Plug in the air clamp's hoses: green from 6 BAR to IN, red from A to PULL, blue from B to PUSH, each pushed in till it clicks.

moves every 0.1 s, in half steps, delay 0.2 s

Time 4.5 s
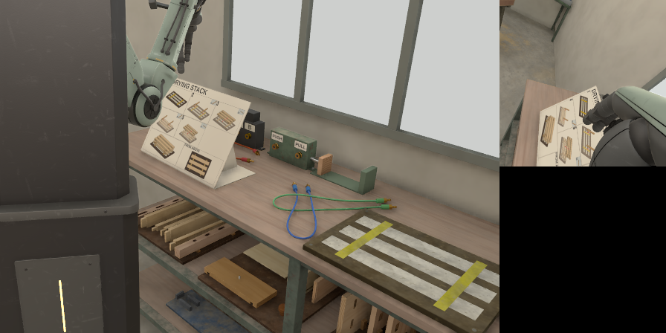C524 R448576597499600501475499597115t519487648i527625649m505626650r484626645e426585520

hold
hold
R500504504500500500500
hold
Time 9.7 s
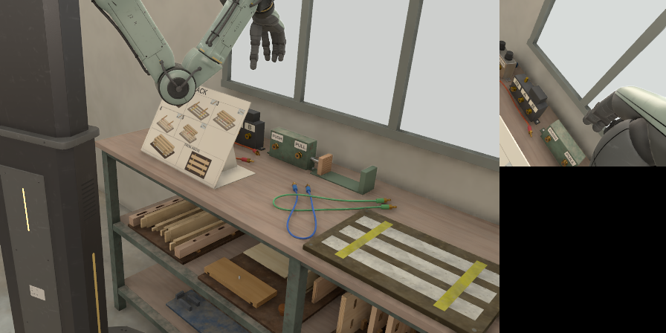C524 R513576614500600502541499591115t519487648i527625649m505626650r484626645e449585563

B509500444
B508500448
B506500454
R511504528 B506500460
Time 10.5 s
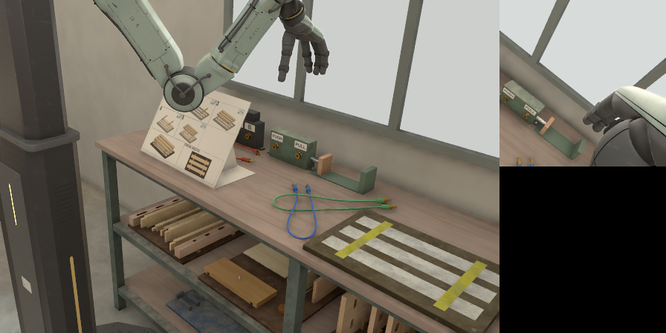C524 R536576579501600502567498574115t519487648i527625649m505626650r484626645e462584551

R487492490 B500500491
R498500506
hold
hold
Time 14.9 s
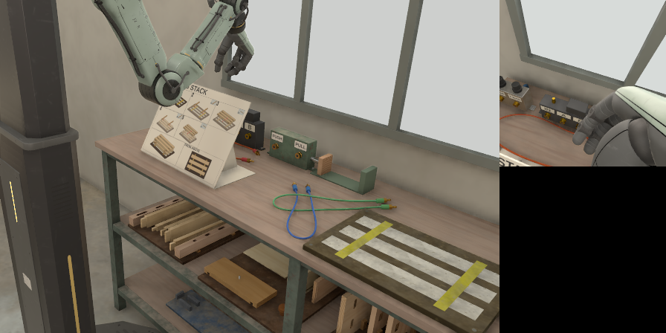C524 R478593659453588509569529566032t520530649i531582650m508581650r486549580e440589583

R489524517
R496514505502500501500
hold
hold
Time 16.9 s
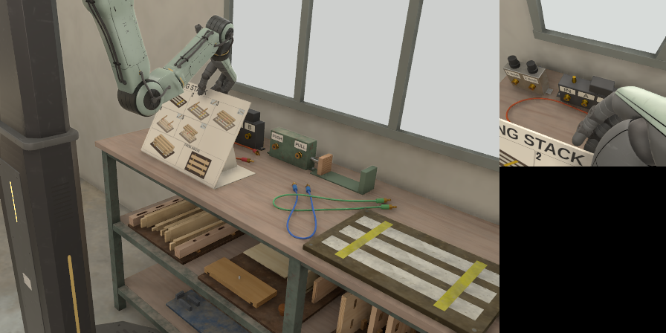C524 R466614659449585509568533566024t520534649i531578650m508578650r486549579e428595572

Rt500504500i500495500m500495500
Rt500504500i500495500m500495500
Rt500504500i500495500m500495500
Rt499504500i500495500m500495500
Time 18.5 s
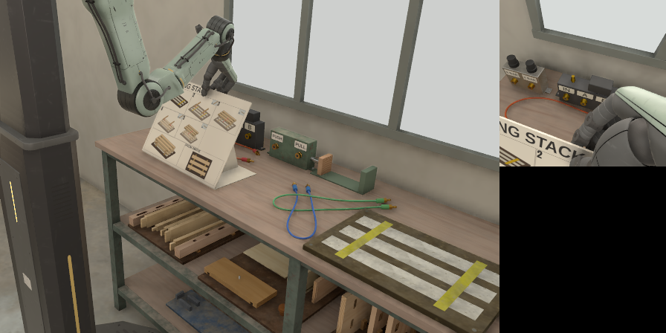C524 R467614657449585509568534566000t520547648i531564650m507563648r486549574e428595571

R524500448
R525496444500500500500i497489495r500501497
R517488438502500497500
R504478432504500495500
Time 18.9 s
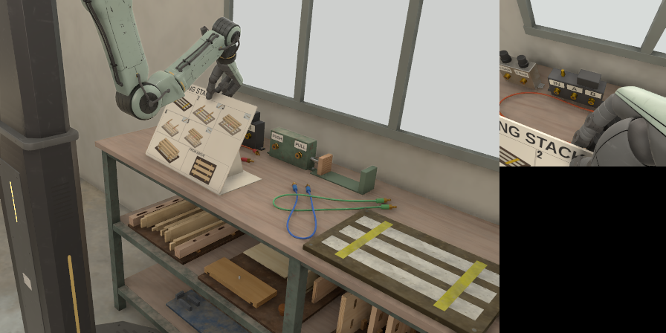C524 R473614645449585510568533566000t519546648i530563650m507562648r486550570e427596566

R483462437505500494500r500501498
R468446446507500490500
R483428457507502490500
R508416463508508493500
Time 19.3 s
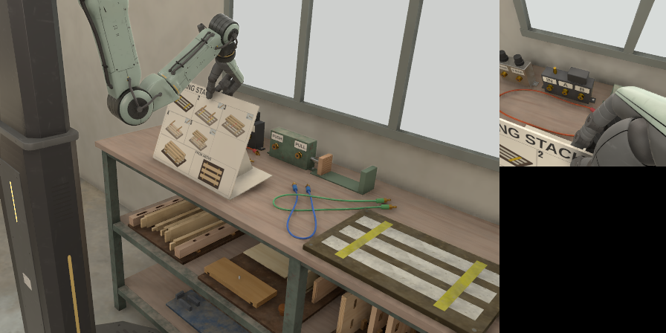C524 R471606632454588514570526566000t519546648i530563649m507563649r486551567e421598559

R539432452506518495500
R561456433504526495500
R570474422502530497500
R569484419501532498500
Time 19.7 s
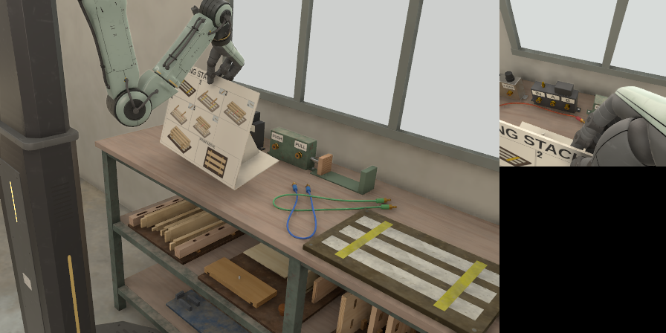C524 R478593621461589524579519558000t518546648i530562649m507563649r486552567e423598558

R571490421500534497500i499491496m500490494
R571494423500534497500
R571498423498534499500
R572498419498534499500
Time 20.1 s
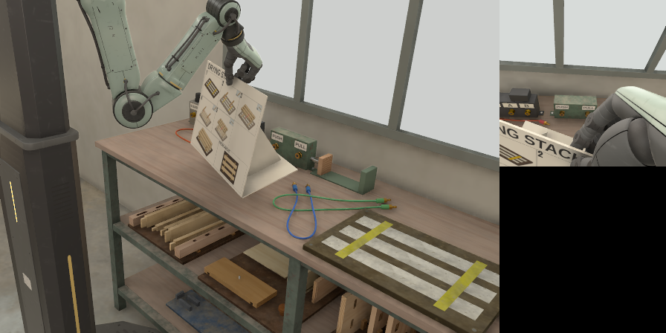C524 R494590604470589534592517537000t519546648i531562649m507563648r486552567e426598555

R572496419498532499500
R572494419498534499500
R572496422498534499500
R574496423498534499500
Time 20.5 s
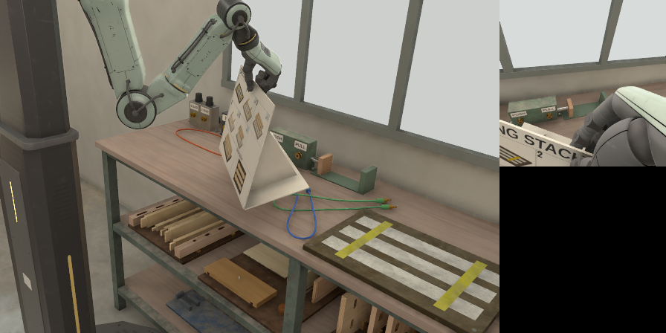C524 R509590586479589541598517513000t519546648i531562649m508563648r486552567e431597552

R572496422499534502500
R574494420499534502500
R574494420500534503500
R572496422499534504500
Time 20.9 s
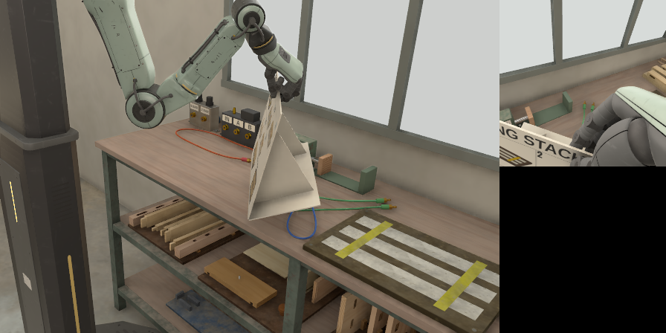C524 R526589569489589545598518488000t519546648i531562649m508563648r486552567e440594548

R574496423499534504500
R575494421501534506500
R574494423501534506500
R574496423502534504500
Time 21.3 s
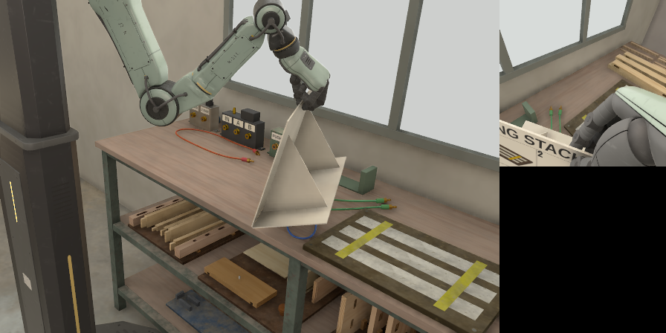C524 R542589552496588548591523465000t519546648i531562649m508563648r486552567e451590543

R572496422502534504500
R572494422502534504500
R574496423502534504500
R573500425502534504500
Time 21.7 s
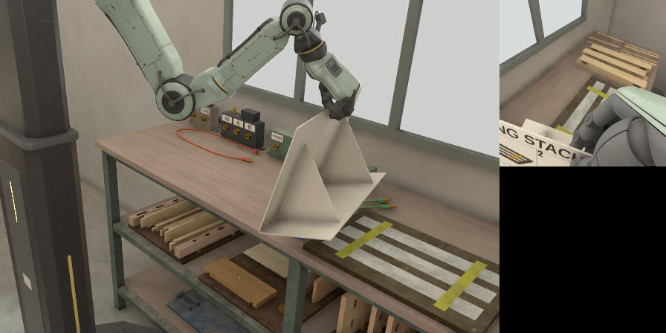C524 R558589535504587550578528444000t519546648i531562649m508563648r486552567e462584537

R569506427502532504500
R564512433503530502500
R553528444502526501500
R543542457500520500500
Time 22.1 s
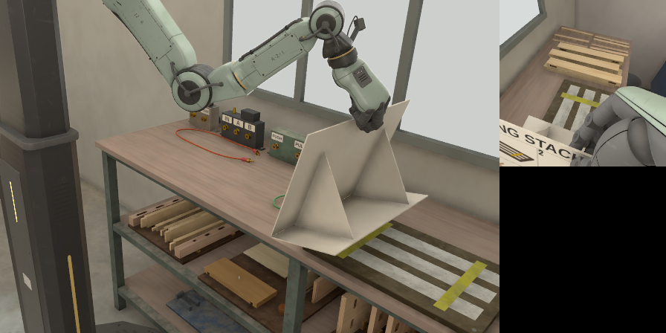C524 R573591518512586550562533429000t519546648i531562649m508563648r486552567e472576532

R528554473498512499500
R517556485498506499500
R515548481497504498500
R521532473
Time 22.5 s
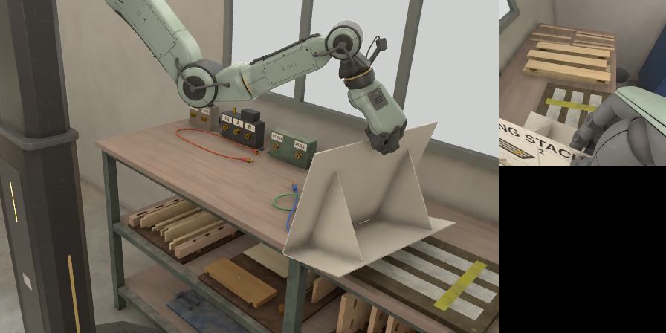C524 R579601512516585549555534424000t519546648i531562649m508563648r486552567e473574530

R523524470
R522522471500500500500
R518522476
R515516484500500500500
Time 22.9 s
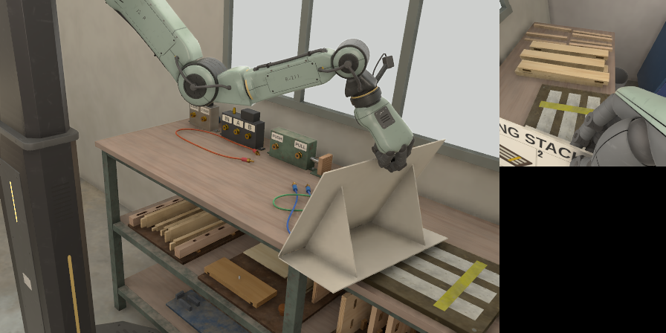C524 R583608505518586548554533423000t519546648i531563649m508563648r486552567e474573528

R508508493
R503500500500500500500
hold
R500502500
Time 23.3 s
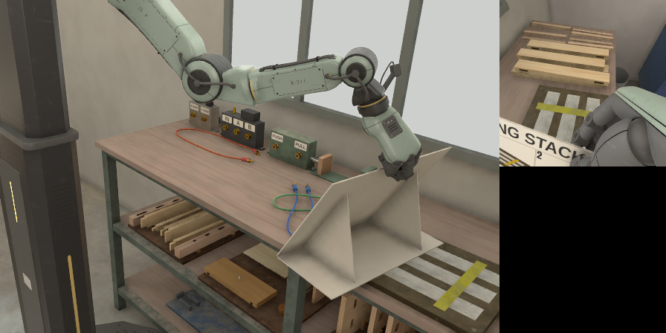C524 R586611502517585549554533423000t519547648i531564649m508563648r486552567e477569526

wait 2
R500500500t501512496i498494498m500494497
Rt500501500i500499500m500499500
Rt500499500i500501500m500501500
hold
Rt500500499i500501499m500501499
Rt500499500i500501500m500501500
Rt500496500i500505500m500505500
R500496500t500490500i500510500m500510501r500498505
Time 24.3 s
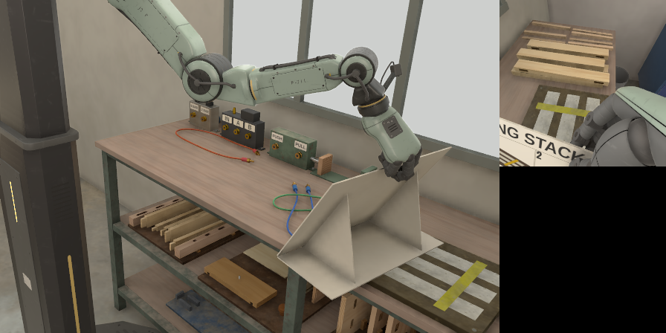C524 R586611502517586549554533423002t520544648i531566649m508565648r486552567e477569526

R505484494t500488500i500513500m500513501r500499506
R511468486t500488500i500513500m500514501r500499506
R517450478i499509501m500510501r500499507
R520438470r500499506
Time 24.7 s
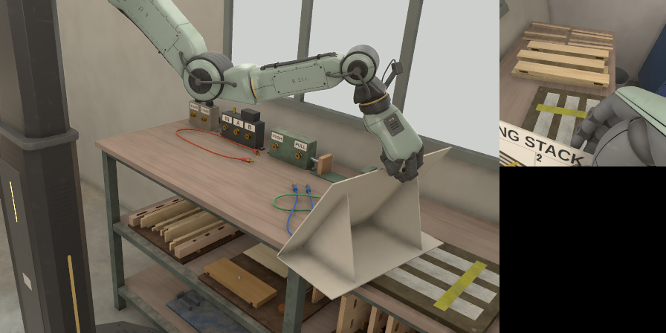C524 R587607501517586549554533423026t519532648i531579649m508578649r486550573e479567524

R520438470r500499505
R515448477
R510470487t500500501
R502490497
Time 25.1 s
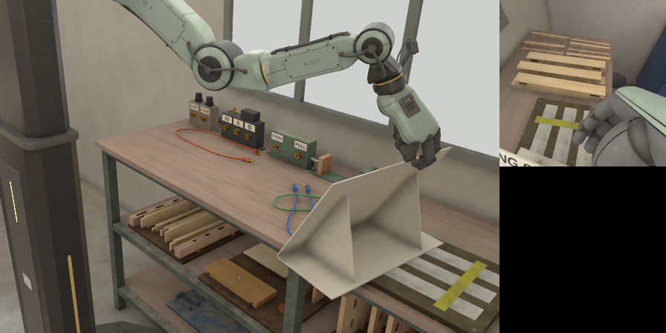C524 R591596495517585549554533423035t519529648i530583650m508583650r486549579e483561521

hold
hold
Ri500501500
Rt500495500i500506501m500496497
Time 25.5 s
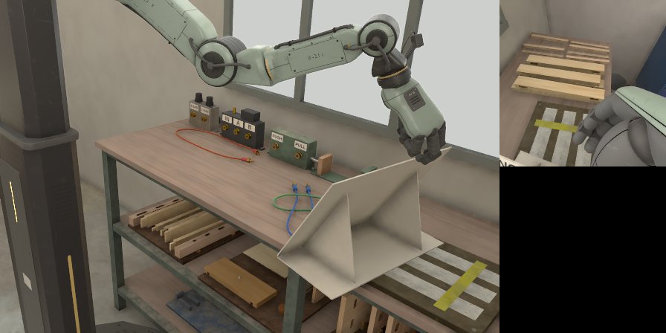C524 R592593494517586549554533423035t519529649i530583650m508583650r486549579e485558520

Rt500483502i497520503m499480484
Rt500470501i496533501m499471464
Rt501469499i493530498m500474453
Rt500474496i493522495m501490462
Rt500485497i493510496m501498476
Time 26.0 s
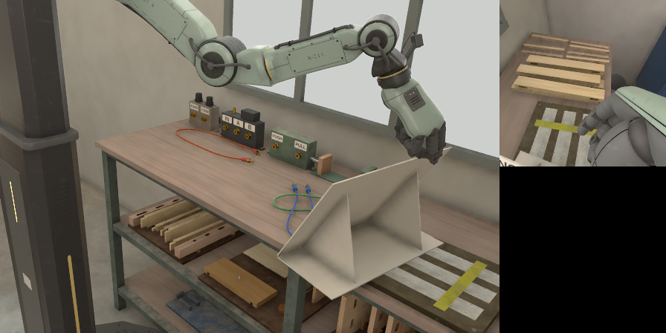C524 R592593494517586549554533423057t519507651i527610653m506558624r486549579e485558520

Ri496505498m500500489
Rm500500494
hold
hold
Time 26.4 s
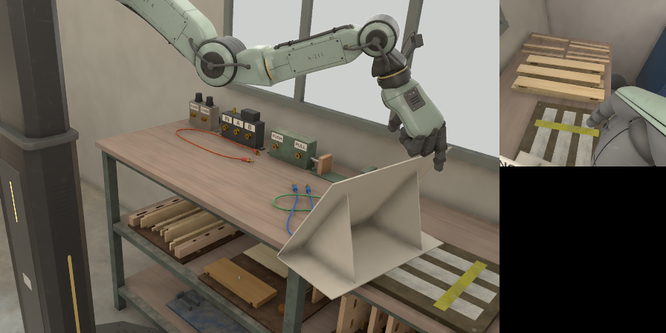C524 R592593494517586549554533423082t519487647i520625648m508552591r486549579e485558520

R487496523496490502500t500507501i500492502
R475494549494480505500t500510501i500489501
R463502572488472509500t500512501i500487501
R454510586487466510500t500511500i500489500
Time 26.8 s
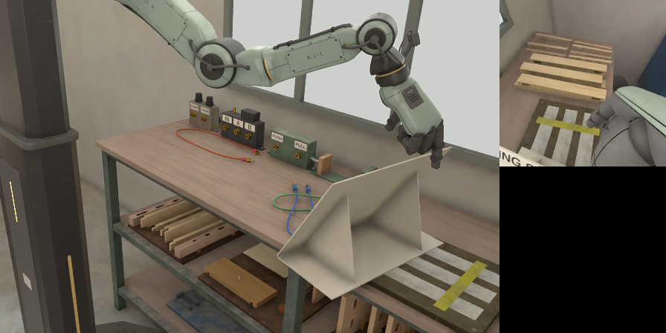C524 R590593497513587548558532425077t520491648i520621649m508553589r486549579e485559521

R452514592486462509500t500511500i500489500
R452514592484460511500t500511499i500489497
R451516594483460509500t500510495i500489491
R452516596484460508500t501511488i501490486
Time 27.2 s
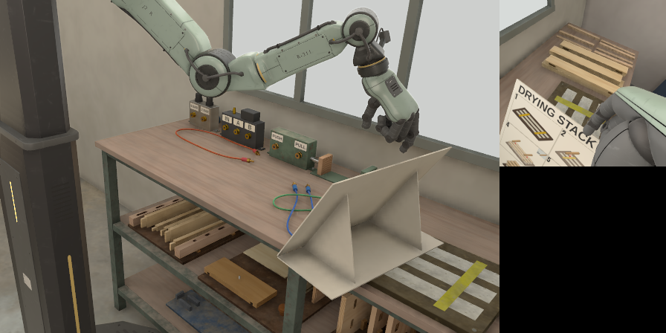C524 R578596518494592538575529441052t520507649i520603649m508553589r486549579e479569532

R450516598485460506500t502511483i502491484
R449516597484460505500t501506487i502491489
R450516595482460504500t501506491i502491495
R450514595482460501500t501507496i502490499
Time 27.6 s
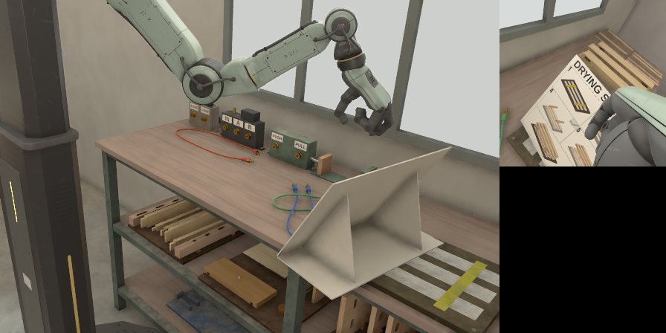C524 R566599538481596521589525462031t521521633i522589632m508553589r486549579e473577543

R450516595482460501500t501510498i501495500
R450516595483460499500t500509499i500496500
R450516598484462498500t500505500i499500500
R449516597482462497500t500499499i501493498m500500499r500500499
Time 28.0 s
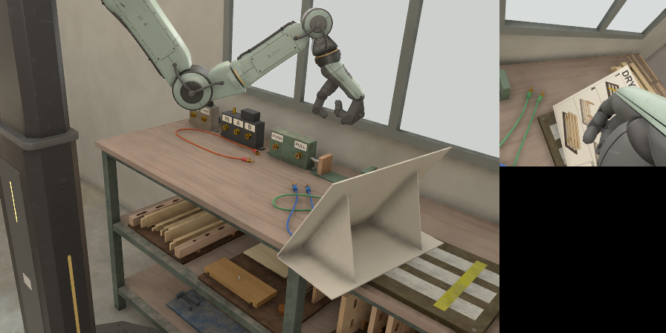C524 R555603558479598500597521487017t522530629i523581631m508553589r486549579e463584554

R450516595484460495500t500496500i500499500m500500501r500500501
R450516595485460493500t501500500m500500501
R447516596485462493500t500502500i500499500m500500501r500500501
R447516596486462492500t501510497i502491496m500500497r500500497
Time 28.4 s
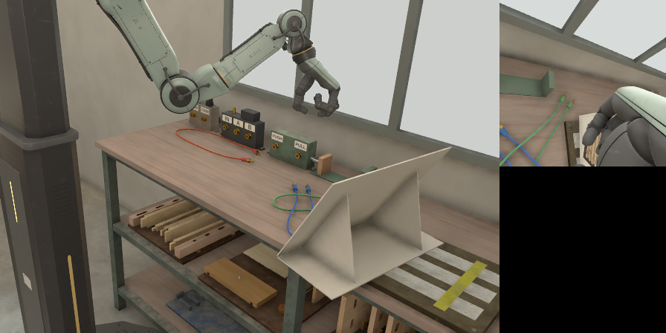C524 R546606576485597483598517511016t522529628i523578630m508553589r486549579e455588560

R448516594486462489500t500502500i500501500m500500499r500499500
R448516594487460487500i499503501
R448516594489460489500m500500502r500500502
R450514592490462487500
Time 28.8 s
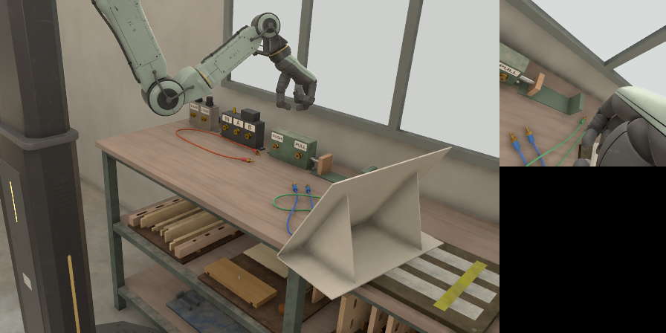C524 R535609597499595469592513538009t523535628i524575629m508553588r487548579e444592566

R450516592491462486500
R448516594493462487500
R450516592494462485500
R450516592495462484500
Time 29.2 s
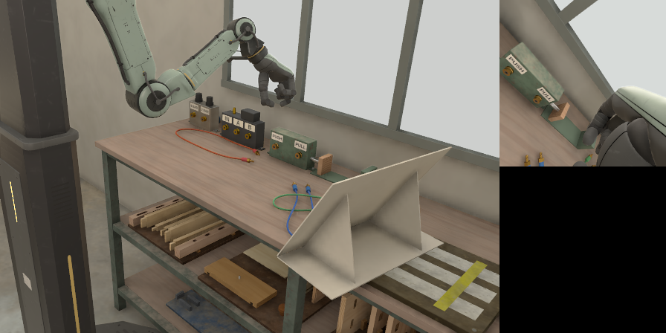C524 R524612618520591463578508562013t523533629i523579630m508553590r486548580e433595569

R448516591497462485500
R450516588497464485500
R456518580499466484500
R462522569500470487500
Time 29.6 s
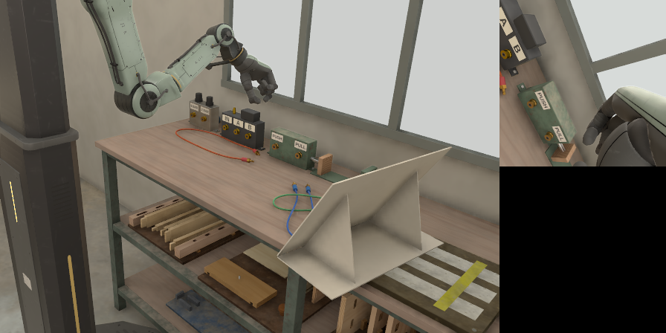C524 R512616641543584468555503584013t523533629i523579630m508553590r486548580e425596569

R476530545500480493500
R489534521501490496500
R498522506
hold
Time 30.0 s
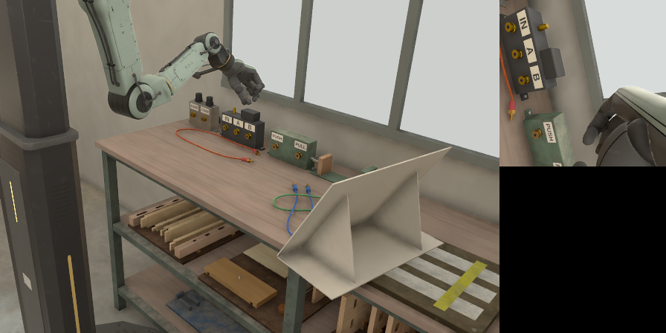C524 R507621651553581475542501591013t523533629i523579630m508553590r486548580e422597569

R501500498
hold
hold
R500506500e500506500
R500516500e500516500
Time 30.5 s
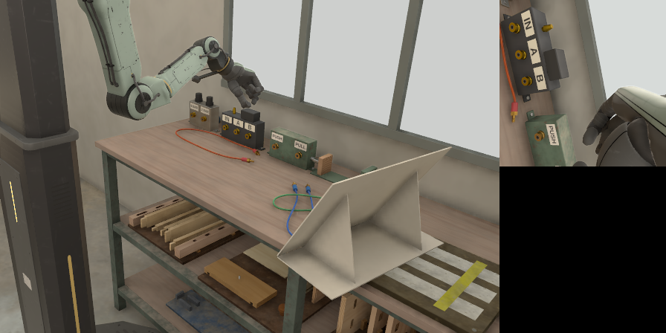C524 R507623652554581476541500591013t523533629i523579630m508553590r486548580e421597568

R500528500e500528500
R500538500e500538500
R500546500e498542499
R500552500e500542497
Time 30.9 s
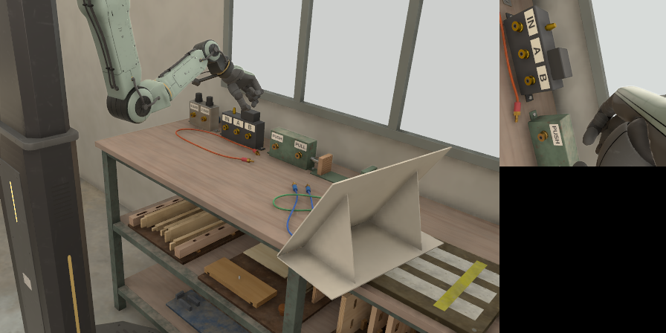C524 R507627652554581476541500591013t523533629i523579630m508553590r486548580e421603568

R500546500e498542499
R500544500e498542499
R500542500e500540500
R500538500e500540500
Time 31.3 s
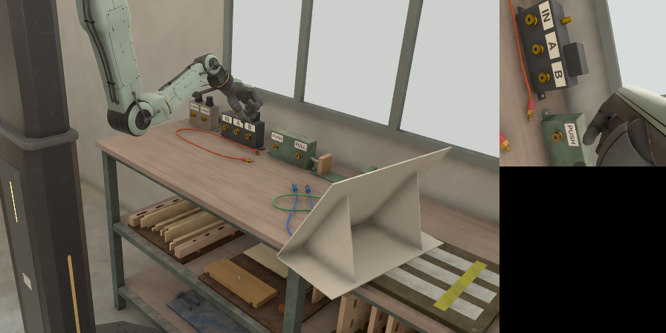C524 R507638652554581476541500591013t523533629i523579630m508553590r486548580e421612567

R500538500e500540500
R500538500e500540500
R500538500e500540500
R500538500e500540500
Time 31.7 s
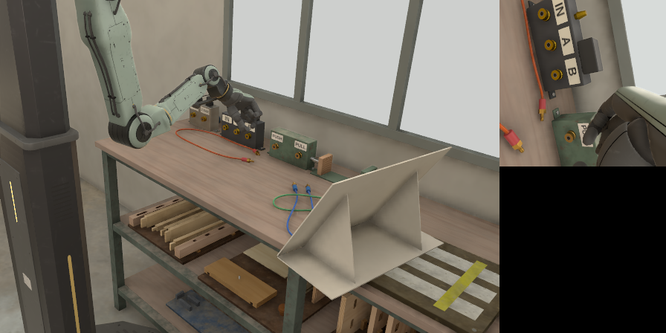C524 R507646652554581476541500591013t523533629i523579630m508553590r486548580e421619567

R500540500e500540500
R500540500e500540500
R500540500e500540500
R500540500e500540500
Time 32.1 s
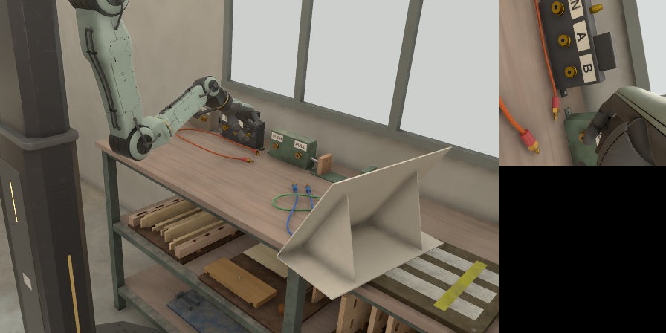C524 R507656652554581476541500591013t523533629i523579630m508553590r486548580e421630567

R500538500e500540500
R500538500e500540500
R500532500e502540501
R500522500e502534501
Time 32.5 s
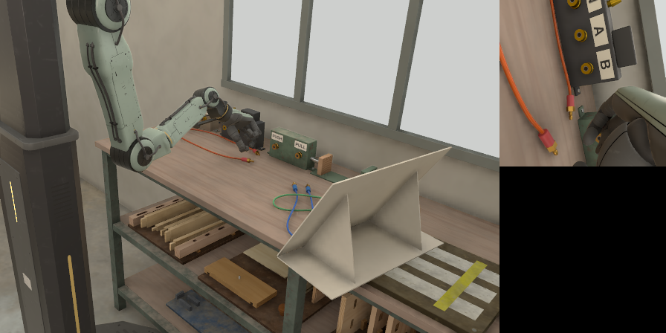C524 R507665652554581476541500591013t523533629i523579630m508553590r486548580e421639567

R500510500e502518501
hold
hold
hold
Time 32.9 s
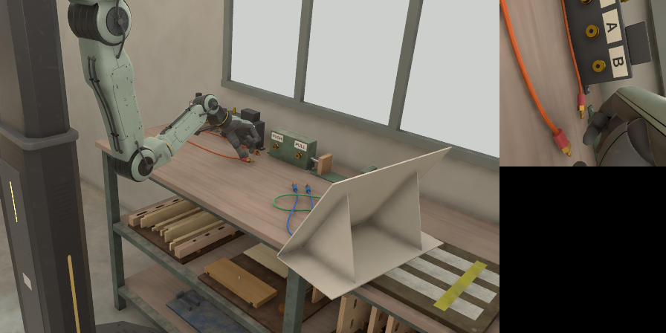C524 R507669652554581476541500591013t523533629i523579630m508553590r486548580e421643568

hold
R491510508500498500500
R484520518502496501500
R484526518503496500500
R487528513504496498500
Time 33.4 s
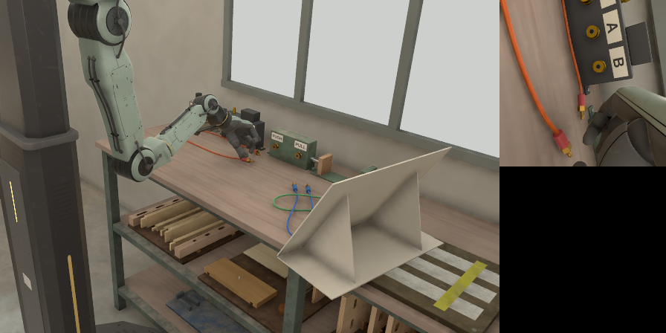C524 R506670653554581477540500592013t523533629i523579630m508553590r486548580e421643568

R492526507504496498500
R496522502506498499500
R500512500
hold
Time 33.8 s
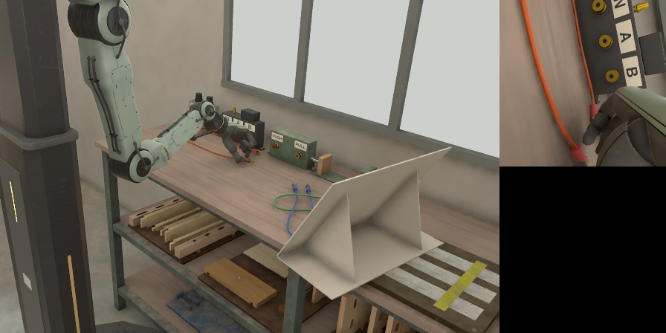C524 R503676656555581480537497593013t523533629i523579630m508553590r486548580e419644566

R500504500
Rt501500501
Rt501501501i500498500
Rt501505500i501495500
R502506501
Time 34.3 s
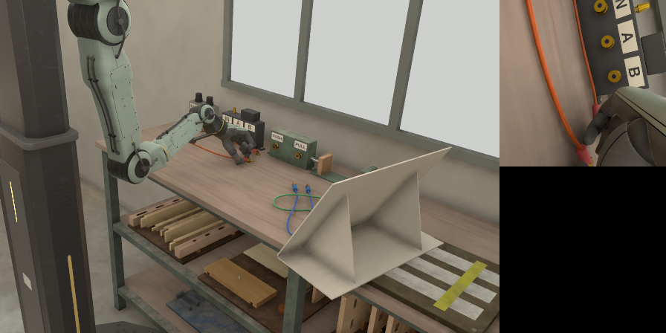C524 R503676656555581481537496593013t522533628i523579630m508553590r486548580e419644565

Rt501504500i501495500
R501506498i500495500
R500508497
Rt500502500i500495500
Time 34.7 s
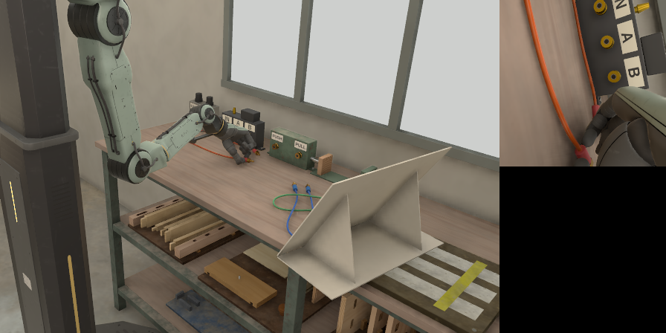C524 R504676656556581482537495593006t522538628i524575630m508553590r486548580e419644565

R500510497
Rt500503500i500495500
R500512497t500503500
R498514496t500499500i500500501
Rt501506497i501493497m500500498r500500498
